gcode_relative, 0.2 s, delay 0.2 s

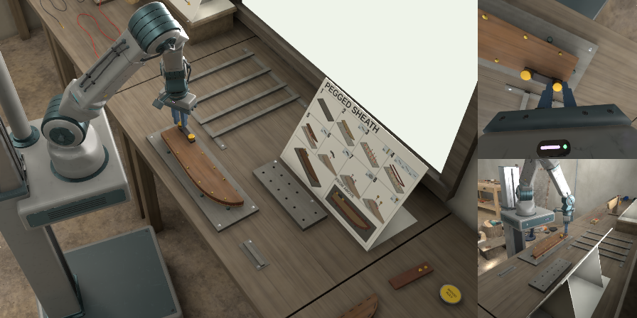R 391 119 870, 0 0 -100, -63 77 0, 18. Base. Camera 106 -1191 2190, 23 62 -75, 94 -35 -1

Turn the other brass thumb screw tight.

G91 G1 X0.0 Y0.0 Z0.0 A0.1 B0.0 C-23.4 S0.2
